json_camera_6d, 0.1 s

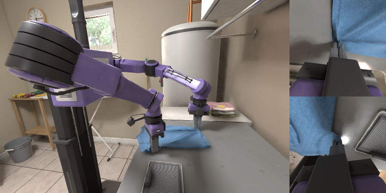R 40 214 549, 5 96 29, 29 26 -92, 3. L 277 159 704, -1 97 26, -99 -5 16, 6. Base. Camera 1222, -6 -97 -25
{"right": {"position": [0.040, 0.214, 0.549], "rotation": [0.955, -0.135, 0.264, 0.291, 0.262, -0.920], "gripper": 0.003}, "left": {"position": [0.277, 0.159, 0.704], "rotation": [-0.172, 0.255, -0.951, -0.985, -0.050, 0.165], "gripper": 0.006}, "base": [0.000, 0.000, 0.000]}

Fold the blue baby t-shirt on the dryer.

{"right": {"position": [0.037, 0.189, 0.552], "rotation": [0.971, -0.160, 0.179, 0.215, 0.248, -0.945], "gripper": 0.001}, "left": {"position": [0.277, 0.161, 0.704], "rotation": [-0.172, 0.256, -0.951, -0.985, -0.049, 0.165], "gripper": 0.007}, "base": [0.000, 0.000, 0.000]}
